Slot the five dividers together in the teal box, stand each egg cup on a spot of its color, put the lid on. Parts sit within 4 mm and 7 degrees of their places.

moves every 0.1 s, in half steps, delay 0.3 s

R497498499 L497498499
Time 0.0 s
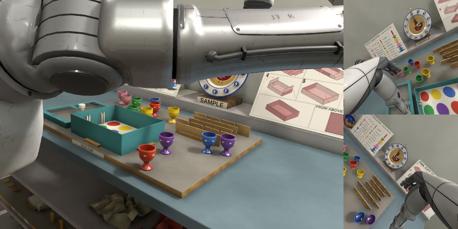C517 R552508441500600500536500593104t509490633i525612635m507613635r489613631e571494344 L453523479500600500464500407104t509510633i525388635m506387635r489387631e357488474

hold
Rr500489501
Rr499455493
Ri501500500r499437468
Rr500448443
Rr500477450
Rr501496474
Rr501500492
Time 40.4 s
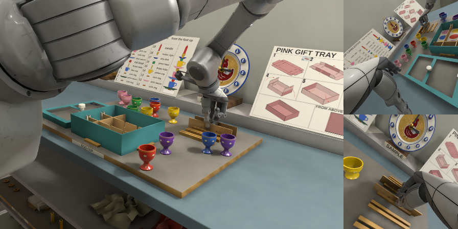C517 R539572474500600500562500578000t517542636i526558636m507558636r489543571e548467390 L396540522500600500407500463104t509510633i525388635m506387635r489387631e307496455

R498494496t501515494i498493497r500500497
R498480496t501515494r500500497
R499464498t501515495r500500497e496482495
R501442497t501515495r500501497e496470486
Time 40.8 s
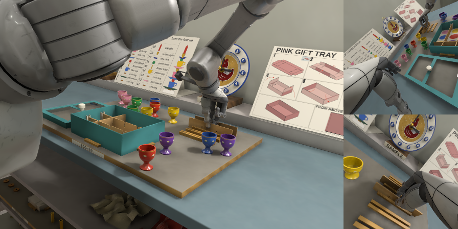C517 R539572474500600500562500578000t518544634i525559635m507559635r489544568e548467390 L396540522500600500407500463104t509510633i525388635m506387635r489387631e307496455

R498422496t501515495r500501497
R486416493500508500500t501515494i499492497r500501497
R472422491499516498500t501514494r500501498
R454450486499526498500t501514494
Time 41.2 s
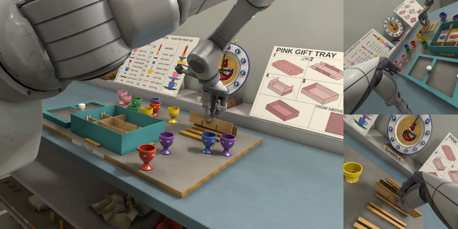C517 R539565474500600500562500578000t518545634i525559635m506558635r489544564e547462388 L396540522500600500407500463104t509510633i525388635m506387635r489387631e307496455

R440482484499536498500t500514495r500502499
R432498483500538496500t500515495
R432500483500538496500t500515495e437484558
R433502480498538496500t500515494
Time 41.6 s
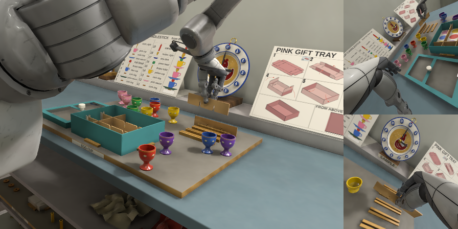C517 R534550473500600501568499573000t518544634i526559635m506558635r489545561e544454385 L396540522500600500407500463104t509510633i525388635m506387635r489387631e307496455

R433500480498540496500t500515494
R432500481498540496500t500515494
R434500482498538496500t500515495
R434502482496538497500t500514495
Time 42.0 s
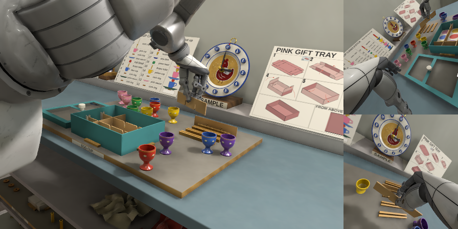C517 R519549469503600500588497548000t518544634i526559635m506558635r489547560e532449395 L395541522500600499407500463104t509510633i525388635m506387635r489387631e307496455

R434502482496538497500t500515494
R434500482498538496500t500515494
R434500482498538496500t500515494
R434500482497538499500t500514494e441516539
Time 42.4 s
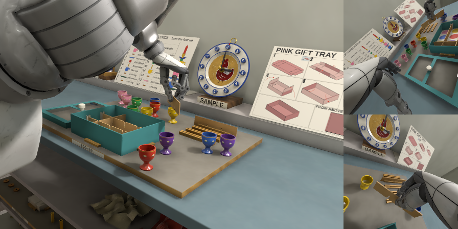C517 R504550466505600498598495521000t518544634i526559635m506558635r489547560e519449406 L395540522500600500407500463104t509510633i525388635m506387635r489387631e307496455

R436500481497538499500t500514495
R436498481496538497500t500514495
R436500481496538497500t500515495
R437500483497538499500t500515494
